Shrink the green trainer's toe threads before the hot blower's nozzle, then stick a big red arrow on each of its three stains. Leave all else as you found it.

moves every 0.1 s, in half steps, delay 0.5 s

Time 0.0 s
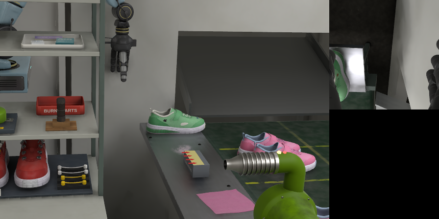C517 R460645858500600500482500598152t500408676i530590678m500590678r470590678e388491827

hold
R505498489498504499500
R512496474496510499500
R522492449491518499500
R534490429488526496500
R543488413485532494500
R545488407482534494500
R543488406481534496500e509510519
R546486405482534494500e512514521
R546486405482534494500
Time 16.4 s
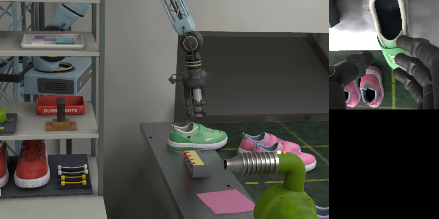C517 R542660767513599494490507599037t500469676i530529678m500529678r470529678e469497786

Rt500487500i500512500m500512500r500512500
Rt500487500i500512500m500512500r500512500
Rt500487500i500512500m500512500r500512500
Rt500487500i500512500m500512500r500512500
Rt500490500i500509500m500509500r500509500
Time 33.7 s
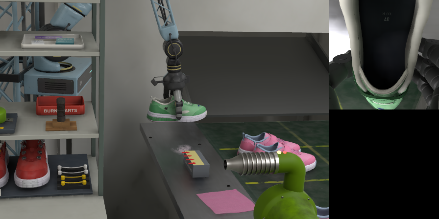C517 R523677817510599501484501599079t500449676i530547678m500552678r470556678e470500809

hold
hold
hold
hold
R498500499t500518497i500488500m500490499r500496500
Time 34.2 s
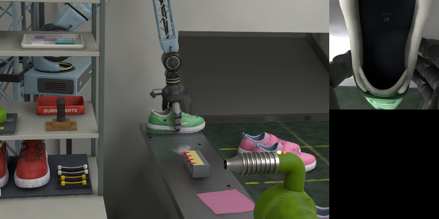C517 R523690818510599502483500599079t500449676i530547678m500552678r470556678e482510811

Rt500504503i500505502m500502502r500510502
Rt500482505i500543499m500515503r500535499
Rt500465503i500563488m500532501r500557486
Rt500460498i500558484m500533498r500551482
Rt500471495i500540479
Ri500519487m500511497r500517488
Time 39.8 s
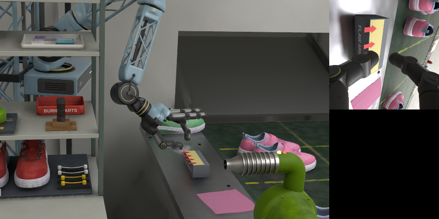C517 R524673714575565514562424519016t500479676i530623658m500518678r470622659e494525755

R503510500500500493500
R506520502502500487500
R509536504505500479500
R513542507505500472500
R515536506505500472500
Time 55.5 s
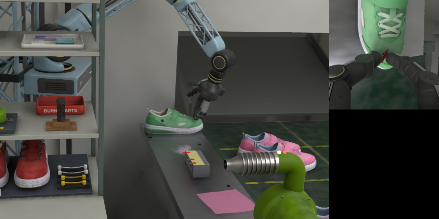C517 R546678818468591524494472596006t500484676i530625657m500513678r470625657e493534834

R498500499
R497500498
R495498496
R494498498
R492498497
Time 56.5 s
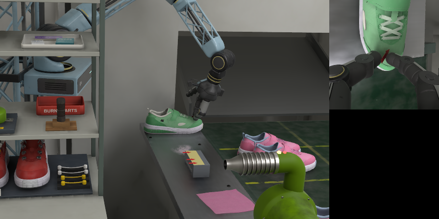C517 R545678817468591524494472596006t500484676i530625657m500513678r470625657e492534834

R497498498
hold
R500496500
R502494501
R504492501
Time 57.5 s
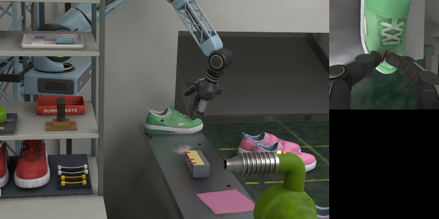C517 R543677816468591524494472596006t500484676i530625657m500513678r470625657e491532834

R506506502
R502506501501502498500
R497506500
R498504499
hold
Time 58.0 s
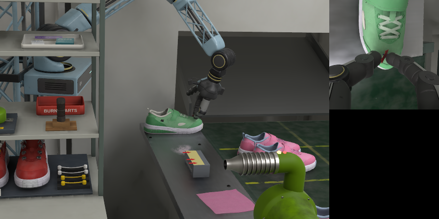C517 R546677817468591524494472596006t500484676i530625657m500513678r470625657e492533834

hold
R500500500
hold
hold
R500496500
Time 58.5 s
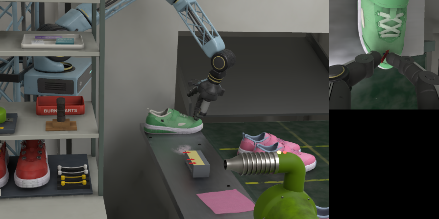C517 R546678817468592525494472596006t500484676i530625657m500513678r470625657e493534834

R502490501
R503486502
R505486504
R506490505
R510496507
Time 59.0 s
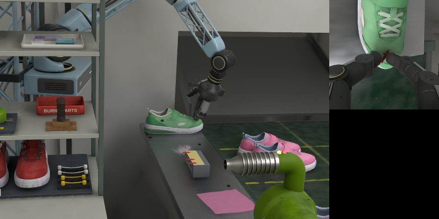C517 R546678817468592525494472596006t500484676i530625657m500513678r470625657e493534834

R510502507
R509506509
R504506505
R502508501
R498510499
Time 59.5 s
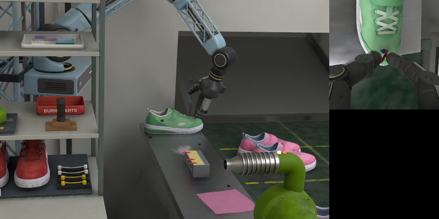C517 R547675818468592525494472596006t500484676i530625657m500513678r470625657e492533834

R498510499
R497508498
R498506496
R499504494
R499504494
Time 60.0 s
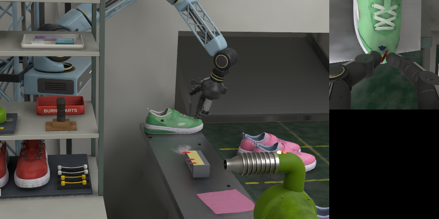C517 R549677820468592525494472596006t500484676i530625657m500513678r470625657e493535835

hold
hold
R498498499
R494498498
R492498497
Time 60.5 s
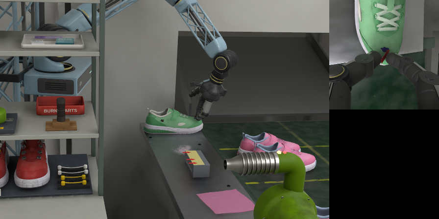C517 R548679819468592525494472596006t500484676i530625657m500513678r470625657e493536834

R492498497
R492498497
R492498497
R494498498
R495498496
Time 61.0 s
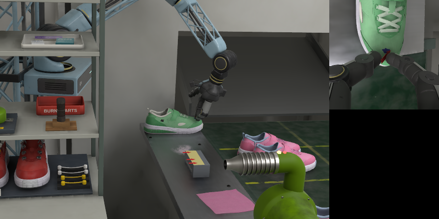C517 R548679818468592525494472596006t500484676i530625657m500513678r470625657e493535834

R497498498
hold
hold
hold
R502496501
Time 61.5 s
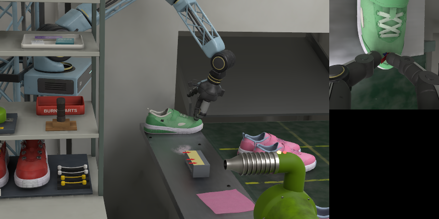C517 R546679818468592525494472596006t500484676i530625657m500513678r470625657e493534834

R503490502
R503486502
R503486502
R506492505
R510496507
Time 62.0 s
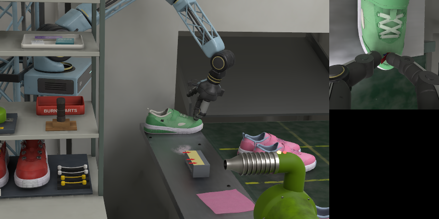C517 R546678818468592525494472596006t500484676i530625657m500513678r470625657e492534834

R510500507
R510504507
R505508504
R502510501
R497508498
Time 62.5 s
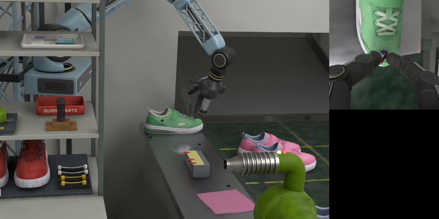C517 R547676819468592525494472596006t500484676i530625657m500513678r470625657e492533834

R497508498e506500492
R498506496
R499506494
R499504494
R501504496
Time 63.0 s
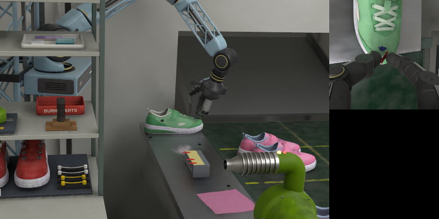C517 R548677820468592525494472596006t500484676i530625657m500513678r470625657e493535835

R500502497
hold
R496498499
hold
R495498496
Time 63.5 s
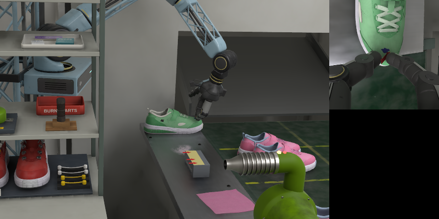C517 R548679819468592525494472596006t500484676i530625657m500513678r470625657e494535834

R494498498
R492498497
R494498498
hold
hold
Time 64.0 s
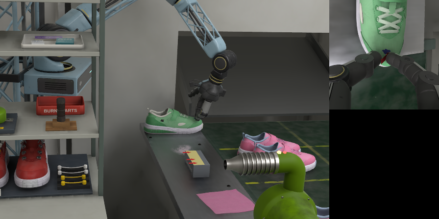C517 R548679818468592525494472596006t500484676i530625657m500513678r470625657e493535833

R500500500
R498502499
R498504499502500501500
R500504497504500501500t500499500m500502500
R499504494504500501500t500498500
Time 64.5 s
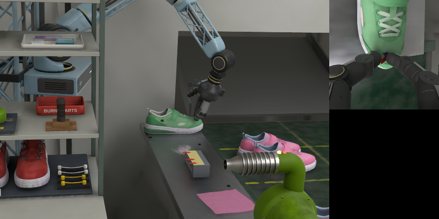C517 R546679818468592525494472596006t500484676i530625657m500513678r470625657e493534833

R499504494504502501500m500503500
R500504497
hold
hold
R498500499m500499500
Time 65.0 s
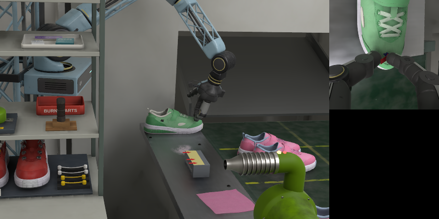C517 R546679817468591526494470595007t500484676i530625657m500514678r470625657e494534833

hold
hold
R500500500
R500500500502500501500
R500498500504500501500m500498500
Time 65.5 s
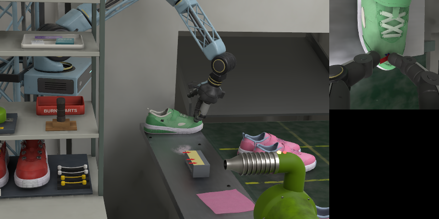C517 R546680817468590528495469595011t500482676i530625657m500516678r470625657e495535831

R500496500509502501500
R500494503513504502500m500499500
R500494503518506503500
R502496501520506502500
R501496498518506503500t500503500m500498500
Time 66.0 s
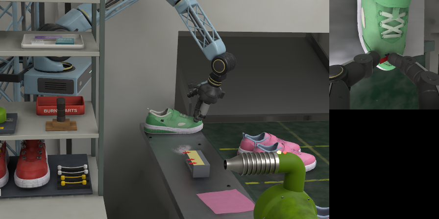C517 R546680817468590529495468595011t500482676i530625657m500516678r470625657e495535831

R500498497513504502500t500503499i500499501m500495499r500499501
R500500497t500501500i500500499m500499500r500500501
R498502496t500501499i500500499m500498499
R500502497t500501500i500501499m500501500
hold
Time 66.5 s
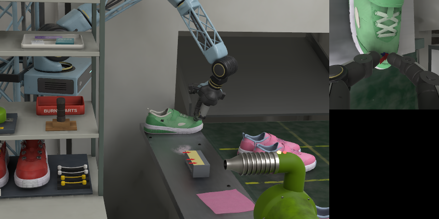C517 R546679818467585542500456590009t500482676i530625657m500515678r470625657e498535824

Rr500501499
hold
hold
R500500500497500500500
R500502500493498500500
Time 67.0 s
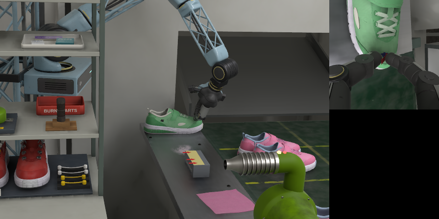C517 R546679817467583545501452588004t500485675i530625656m500512677r470624658e500535820

R498504499491498499500
R498504499491496499500t500499500m500502500
R498504496491498499500t500498500
R500504497494498498500
R498504496
Rt500498500m500502500
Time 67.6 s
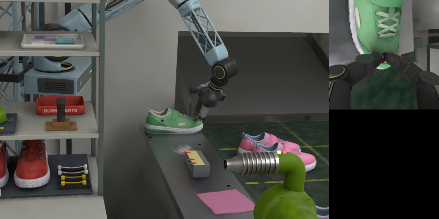C517 R546679817467584543500455589004t500485676i530625656m500513678r470623658e499535821

R498504496
R500504497
R500504497
R500502497t500498500m500502500
R500502497
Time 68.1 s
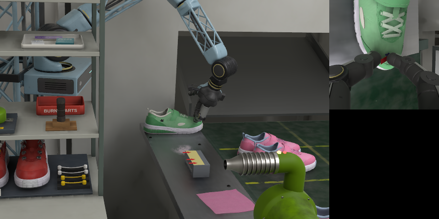C517 R546680816467587538498459591008t500483676i530625657m500515678r470623658e498535825

R501504496
hold
R498500499
Rm500499500
hold
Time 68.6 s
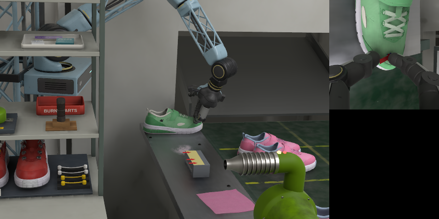C517 R546681815467587538498459591012t500481676i530625657m500517678r470623658e498536824

hold
R502498501
R502494501t500501500m500500501
R503490502m500499500
R502488504t500504499i500497503m500494498r500499500
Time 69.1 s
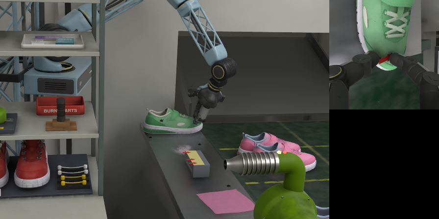C517 R546681815467587538498459591015t500480676i530625657m500519678r470623658e499536824

R503488507497500500500t500503500i500500501m500497500r500501498
R503490507t500501499m500497499r500502498
R503492510496498499500t500504499i500498502m500494498r500502498
R503492507496498499500t500499500i500500499m500500501r500505495
R503490510496498499500t500502500i500499500m500497499r500504497
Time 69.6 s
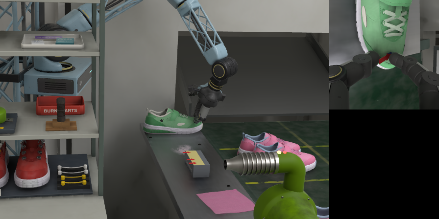C517 R546680815468587538498459591014t500481676i530625657m500518678r470623658e498535824

R503492510496498499500t500499501i500502498m500502502r500506495
Ri500503497
R498502503i500503497m500502501
R497504500i500505496r500501499
R498506499
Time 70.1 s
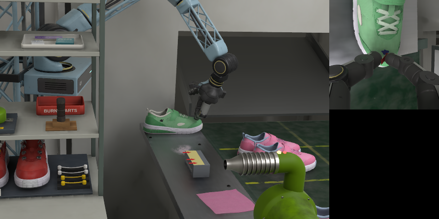C517 R547678817467588535497462593005t500484675i530622659m500513677r470619662e496534827

R500506497i500505496
R498506496i500504496
R496504495
R496502495r500502498
R495500496i500501499
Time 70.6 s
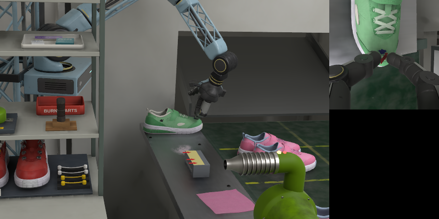C517 R547677818467588533497464593007t500483676i530620661m500514678r470624658e495534828

R495500496
R495500496
R497502498
R497502498
R498502499
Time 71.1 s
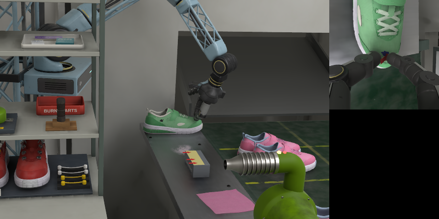C517 R546679817467588533497464593008t500483676i530625657m500514678r470623658e496534828

hold
hold
hold
R500502500494500498500
R500504500490498497500
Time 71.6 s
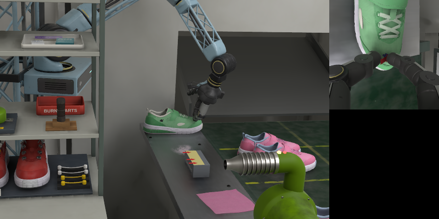C517 R545679817467588533497464593008t500483676i530625656m500514678r470623659e496534828

R499502502488496499500
R499502502488496499500
hold
hold
R500502500
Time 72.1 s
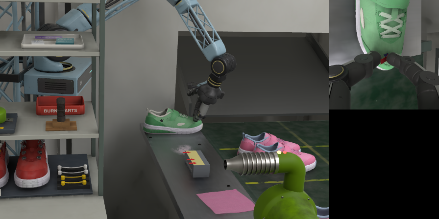C517 R545679817468589531496466594008t500483676i530625656m500514678r470623659e495534829

hold
Rm500498499
hold
Rt500501500
Rm500498500
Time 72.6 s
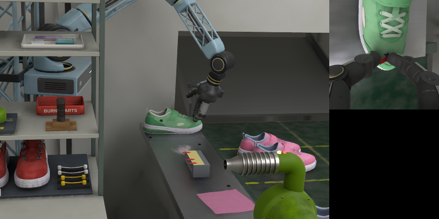C517 R545680817468591525494472596009t500483676i530625657m500515678r470623659e493534833

Rm500498500
hold
hold
hold
Rm500498499
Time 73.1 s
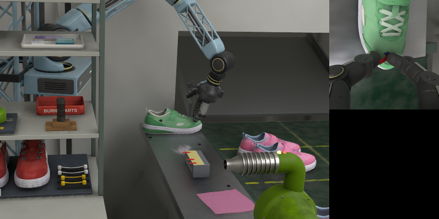C517 R545680817468591525494472596008t500483676i530625657m500515678r470623659e493534833

R500502500
R501504498t500499500m500499499
R500506497t500498500m500501500
R499504494t500497500
hold
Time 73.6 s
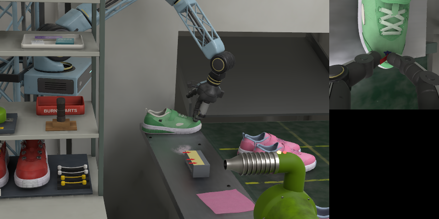C517 R545680817468591525494472596008t500484676i530625657m500515678r470623659e493534833

hold
R500502500
Rm500500499
Rt500501500
hold
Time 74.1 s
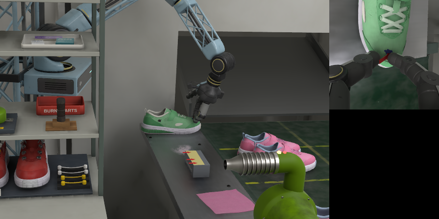C517 R545681816468591525494472596011t500482676i530625657m500516678r470623659e494535833

hold
hold
Rm500500501
hold
hold
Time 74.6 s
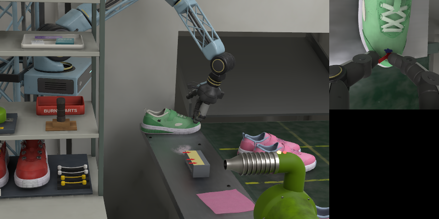C517 R545681816468591525494472596012t500481676i530625657m500516677r470623659e494535833

hold
hold
hold
hold
hold
